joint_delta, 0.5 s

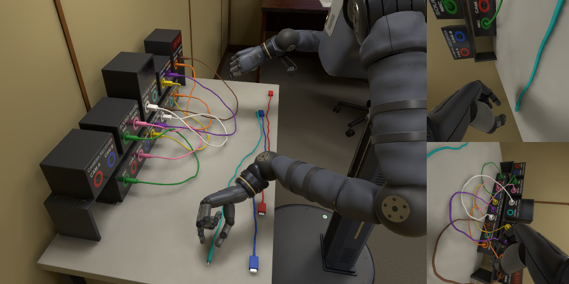R joints -26 35 -19 141 -12 -51 -25, 387 -217 173, 63 -44 -64, 58 82 0, 10, tips 15 29 124, 16 65 125, 6 43 74, -10 40 66, -21 39 59. L joints -16 45 -35 112 -43 -81 43, 352 414 55, 5 82 -57, -100 0 -8, 10, tips 15 -29 124, 15 -64 125, 6 -44 74, -10 -40 66, -22 -39 60. Torso joints 800. Base. Camera 266 829 673, 15 -78 -61, -98 -18 0

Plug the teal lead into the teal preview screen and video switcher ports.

R416306459470224490552493t501504500i500497500m499500500r500500500l500500500 L500501500501500500500499i500499500m500500500r500500501l500500500 B500500500
